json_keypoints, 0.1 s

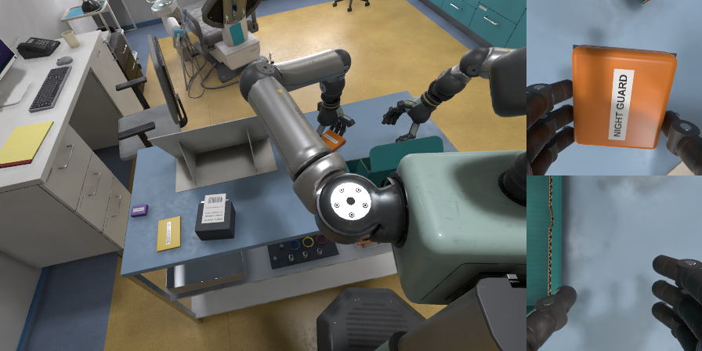R 584 -17 130, 8 46 -88, 95 24 22, 65, tips 0 -42 145, 23 41 146, 0 40 147, -23 41 146. L 577 218 119, 2 0 -100, -68 73 -1, 70, tips 0 48 145, 23 -40 146, 0 -40 147, -23 -40 146. Base. Camera -197 309 893, 61 14 -78, 7 -99 -13
{"right": {"points": [573.9, -72.0, 236.0, 544.0, -26.7, 120.9, 624.2, -6.6, 139.1], "thumb": [0.0, -42.0, 145.1], "index": [23.0, 40.5, 146.5], "middle": [0.0, 40.4, 146.6], "ring": [-23.0, 40.6, 146.5]}, "left": {"points": [575.6, 217.9, 238.9, 546.6, 250.9, 118.5, 608.2, 184.9, 119.4], "thumb": [0.0, 47.8, 144.9], "index": [23.0, -40.2, 146.5], "middle": [0.0, -40.3, 146.5], "ring": [-23.0, -40.3, 146.5]}, "base": [0.0, 0.0, 0.000]}

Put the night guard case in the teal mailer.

{"right": {"points": [574.0, -72.1, 235.9, 543.6, -26.8, 120.8, 624.7, -6.6, 139.1], "thumb": [0.0, -42.5, 145.6], "index": [23.0, 39.5, 146.4], "middle": [0.0, 40.1, 146.5], "ring": [-23.0, 40.0, 146.4]}, "left": {"points": [553.1, 178.4, 240.1, 532.4, 208.5, 119.8, 577.2, 147.9, 120.5], "thumb": [0.0, 35.7, 144.1], "index": [23.0, -33.9, 145.8], "middle": [0.0, -34.0, 145.8], "ring": [-23.0, -34.0, 145.8]}, "base": [0.2, 0.1, 0.000]}
